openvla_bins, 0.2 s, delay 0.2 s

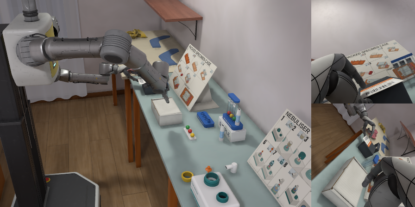R 48 -30 1670, 32 79 52, -22 -47 86, 33, tips 13 17 134, 16 85 135, 7 47 80, -11 43 71. L -108 -170 2136, 75 65 13, -66 71 24, 13, tips 15 -30 134, 17 -71 135, 7 -47 80, -11 -44 72. Base. Camera 965, 0 -88 -48

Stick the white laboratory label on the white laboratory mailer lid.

128 128 128 128 128 128 80 128 128 128 128 128 128 128 128 128 128 128 128 128 128 128 128 128 128 4 128 126 128 129 132 128 128 128 128 128 128 128 128 128 128
